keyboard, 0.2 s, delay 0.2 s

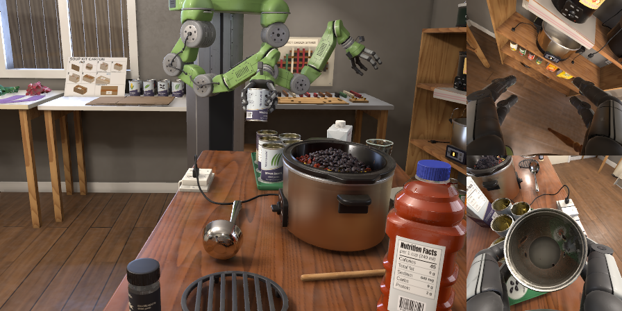R 88 237 1527, -19 64 -75, -97 0 24, 55, tips 19 -35 146, 18 36 146, -18 41 146, -18 -39 146. L 661 141 2140, 71 70 0, 34 -35 -87, 91, tips 18 54 146, 18 -53 147, -18 -54 147, -18 54 146. Base. Camera 444, 0 26 96, 100 -1 0

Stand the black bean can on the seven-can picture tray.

R> x15 B 14 46 -2.2
